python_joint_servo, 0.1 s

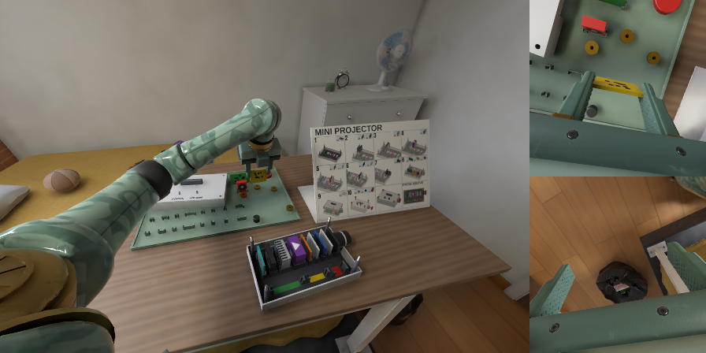R joints 65 85 -35 115 146 -136 47, 401 -442 981, 0 0 -100, -56 83 0, 110. L joints 77 47 -47 94 110 -144 -44, 587 365 939, 21 23 -95, 76 -65 1, 53. Torso joints 234. Base. Head 36 35. Camera 183 51 1284, 66 47 -58, 58 -81 0
right.servo_j([1.135, 1.484, -0.616, 2.009, 2.551, -2.382, 0.816])
right.gripper.move(0.110)
left.servo_j([1.345, 0.818, -0.829, 1.639, 1.926, -2.510, -0.765])
left.gripper.move(0.053)
torso.move(0.234)
base.move(0.000, 0.000, 0.000)
head.move(0.620, 0.617)

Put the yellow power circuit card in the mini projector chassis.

right.servo_j([1.132, 1.485, -0.616, 2.009, 2.546, -2.376, 0.811])
left.servo_j([1.469, 0.817, -1.060, 1.798, 2.074, -2.493, -0.491])
left.gripper.move(0.043)
